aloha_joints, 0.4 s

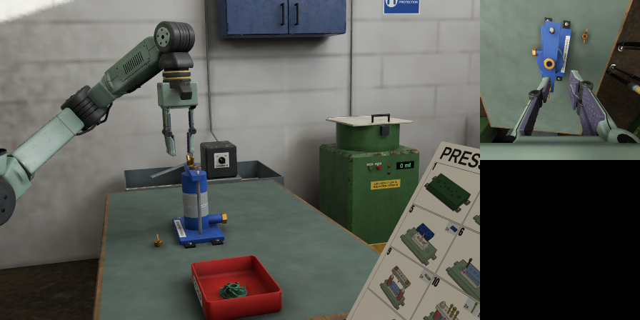R joints -53 117 63 91 61 114 31, 668 7 203, 0 1 -100, -99 -16 0, 34. Torso joints 552. Base. Camera 582 -1113 370, 19 96 -18, 98 -20 -3
[-0.931, 2.034, 1.091, 1.584, 1.060, 1.993, 0.534, 0.28, 0.552, 0.000, 0.000, 0.000]

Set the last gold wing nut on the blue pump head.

[-0.868, 2.046, 1.056, 1.784, 0.961, 1.912, 0.364, 0.28, 0.552, 0.000, 0.000, 0.000]
